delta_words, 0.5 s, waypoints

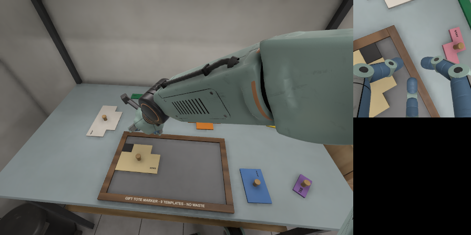R -113 439 370, -32 84 44, 85 5 53, 32, tips 0 -24 146, 21 12 147, -21 12 146. Base. Camera 528, 0 73 68, 100 0 0

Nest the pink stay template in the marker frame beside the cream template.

R right 24 down 25 away 138 tipnear 14 ccw 21 tipright 21t500501500i500500500m500500500 B500500500
